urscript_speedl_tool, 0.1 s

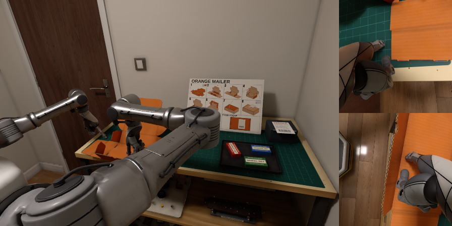R -152 499 667, 47 72 -51, -49 69 53, 0, tips 29 90 94, 29 155 105, 6 44 69, -10 41 63. L -514 534 949, -48 87 -11, -85 -49 -19, 0, tips 29 -91 94, 28 -158 101, 5 -43 69, -11 -41 64. Base. Camera 1419, -3 41 91, 100 7 0

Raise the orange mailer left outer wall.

speedl(in_tool([0.027, -0.006, 0.008, -0.09, -0.02, -0.04]), a=5) # right
rq_move(255) # right
set_thumb([0.000, 0.000, 0.000]) # right
set_index([0.000, 0.000, 0.000]) # right
set_middle([0.000, 0.000, 0.000]) # right
set_ring([0.000, 0.000, 0.000]) # right
speedl(in_tool([0.057, 0.031, 0.020, 0.01, 0.04, -0.02]), a=5) # left
rq_move(255) # left
set_thumb([0.000, 0.000, 0.000]) # left
set_index([0.011, -0.002, -0.010]) # left
set_middle([0.000, 0.000, 0.000]) # left
set_ring([0.000, 0.000, 0.000]) # left
set_base([0.000, 0.000, 0.00])
